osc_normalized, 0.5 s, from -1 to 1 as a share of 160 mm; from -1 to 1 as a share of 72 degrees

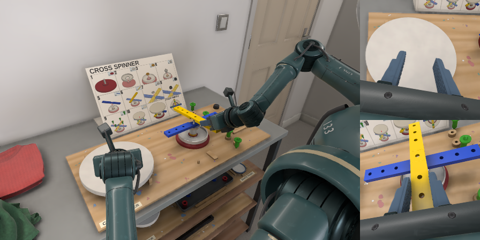R 501 26 133, 82 1 -57, 1 -100 -1, 29. L 488 379 141, 77 -25 -59, -31 -95 0, 47. Base. Camera 2 531 588, 67 -51 -54, -59 -81 3

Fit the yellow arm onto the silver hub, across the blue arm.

[0.003, 0.006, 0.010, -0.005, -0.079, 0.006, 0.99, 0.000, 0.000, 0.000, 0.000, 0.000, 0.000, 0.15, 0.000, 0.000, 0.000]
